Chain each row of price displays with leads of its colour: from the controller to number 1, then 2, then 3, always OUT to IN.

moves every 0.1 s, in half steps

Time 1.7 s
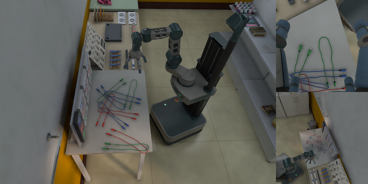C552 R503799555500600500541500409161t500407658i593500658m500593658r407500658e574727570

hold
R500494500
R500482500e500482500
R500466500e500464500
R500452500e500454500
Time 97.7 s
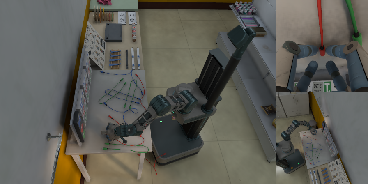C552 R456839419450580534414458473031t500475657i524500657m500525657r474500658e539743416

R500508500t500506500i494500500m500495500r506500500
R500506500500500500500t500511500i490500500m500489500r512500500
Rt500504500i497500500m500496500r504500499
Rt500510494i483500491m500483491r517500491
Rt500523486i465500477m500467478r533500478
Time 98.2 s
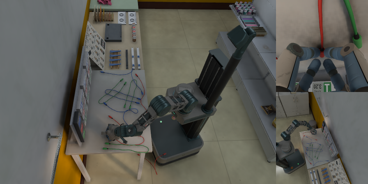C552 R456840419450580534414458473011t500483656i517500656m500513654r487500654e538743416

Rt500527483i460500472m500464474r537500474
Rt500520490i470500481m500479487r522500486
Rt500513494i478500488m500487493r513500493
Rt500512495i481500490m500489495r511500494
Ri480500489m500488494r512500493
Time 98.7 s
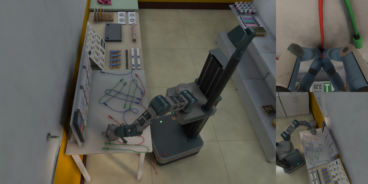C552 R456839419450580534414458473006t500484656i515500657m500509653r491500653e538743416

Rm500488493
hold
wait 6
R500496502
R499490506
R495486522500498500500
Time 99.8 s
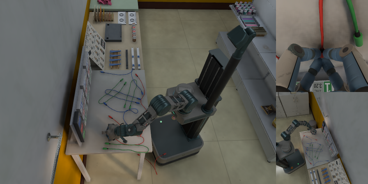C552 R456838420450580534414458472006t500484656i515500657m500509653r490500653e539742416

R492484539500496500500
R485486560500494500500
R482492576500492500500
R481498582500492500500
R482500576500492500500
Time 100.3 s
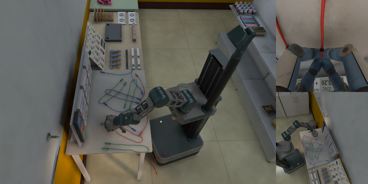C552 R451836437448580531416458467006t500484656i515500657m500509653r490500653e536737426

R488508557
R493514535500496500500
R497514516
R498510508
R500506502
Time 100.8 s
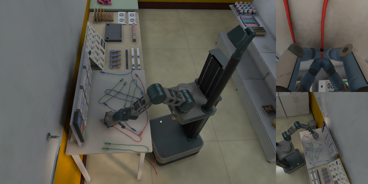C552 R450839444447580529416458465006t500484656i515500657m500509653r490500653e533736432

hold
R500500498
hold
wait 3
Rt500507495i486500492m500494496r506500496
Rt500498499i500500498m500507501r494500501
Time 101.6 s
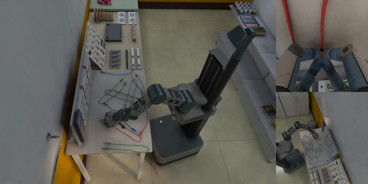C552 R450839444447580529416458465007t500484656i516500657m500509653r490500653e533736432

Rt500491501i509500501m500515504r485500504
Rt500491502i510500501m500515504r485500504
Rt500492501i510500501r489500503
Ri505500500
Ri504500500
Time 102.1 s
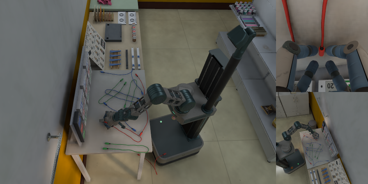C552 R450839444447580529417457465031t500475657i525500657m500525657r475500657e533736432

Rt500497501i503500501
hold
Rt500501500i498500499m500496498r504500498
R500496500t500505498i491500497m500490496r510500496
R502490498t500509496i486500494m500485493r515500493
R502476492498498500500t500499501i502500501m500503501r497500501
R504468480498494498500m500508503r492500503
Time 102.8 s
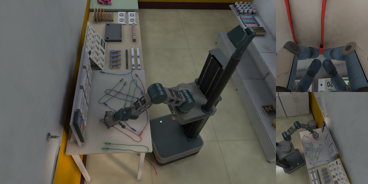C552 R450837443447580529417458465016t500480655i516500653m500515653r485500653e534735432

R507460457497488495500i509500504
R509460428496482491500
R511464402495474487500
R511470382495468485500e521494476
R513474372495466483500
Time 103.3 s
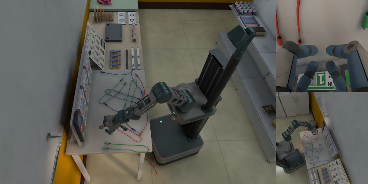C552 R452827423450585516421463451031t500475657i525500657m500525657r475500657e540730428

R515476370495464483500
R510478384495468485500
R509482402497472485500
R507486428498480489500
R504492454499486494500
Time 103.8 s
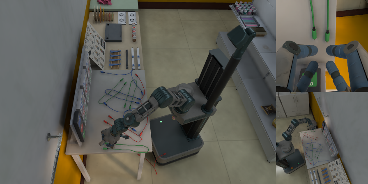C552 R456822394460592502432472432031t500475657i525500657m500525657r475500657e540731422

R502496480
R499498494
hold
hold
hold
R496514501499500506500
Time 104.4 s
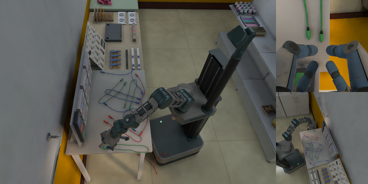C552 R456822391461592501434473430032t500475657i525500657m500525657r475500657e539732421

R487528501499500514500
R479548502501500525500
R475560503500502531500
R479562502500502527500
R485556503500502520500
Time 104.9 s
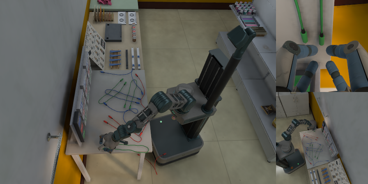C552 R451834392444583501440460431032t500475657i525500657m500525657r475500657e539738418

R494542501
R500526500e500522492
R506512501
R514510501
R518508500i502500501
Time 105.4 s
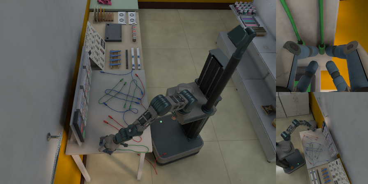C552 R451839392440580501442457431029t500478656i523500656m500525657r475500657e539741416

R523502499t500496501
R519490498t500495502i504500502
R510478500t500495502i504500502
R502472500t500498501i502500501
R500476502t500501500
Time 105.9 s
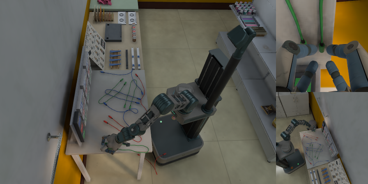C552 R454836392440580501441457431034t500473658i526500658m500525657r475500657e542738416

R498486500i499500499
R500494500
hold
R500500500
hold
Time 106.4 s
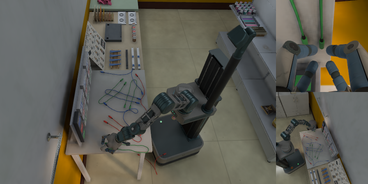C552 R454834392440580501441457431032t500474658i525500657m500525657r475500657e543737416

R500502500
R500508500
R500514500
R498522502
R498522502
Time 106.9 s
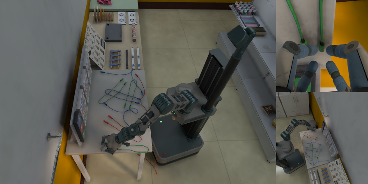C552 R454837392440580501441457431032t500474658i525500657m500525657r475500657e542739416

R500520500500502500500
R500514500
Rt500499500
hold
Rt500505500i496500500m500495500r505500500
Rt500510501i490500501m500489501r511500501
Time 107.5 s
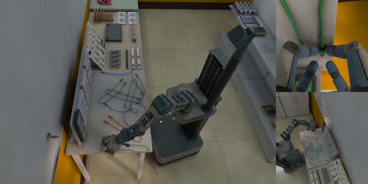C552 R454839392440580502441457432030t500476657i524500657m500525657r475500657e541740415

Rt500507501i492500501m500491501r509500501
Rt500509495i485500493m500484492r516500492
Rt500524485i465500477m500466477r533500477
Rt500529481i458500469m500462471r538500471
R500500500t500523487i467500478m500475483r525500483
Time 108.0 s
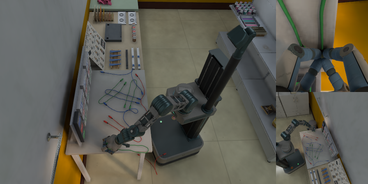C552 R454840392440580502441457432004t500486656i515500656m500509653r492500653e541740415

Rt500516492i475500486m500483490r517500490
Rt500513494i481500489m500487492r513500492
Rt500516492i476500486m500482489r518500489
Rt500518489i472500482m500478485r522500485
Rt500520488i469500479m500475483r525500483
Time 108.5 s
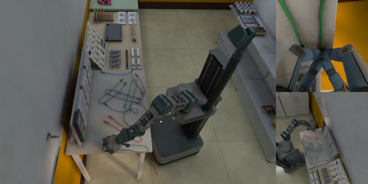C552 R454839392440580502441457432004t500486656i514500656m500509654r491500654e541740415

Rt500522487i467500477m500473481r526500481
Rt500523485i465500475m500472479r528500479
Rt500526482i462500470m500468474r531500474
Rt500527481i460500468m500467472r533500472
Rt500528481i460500467m500466471
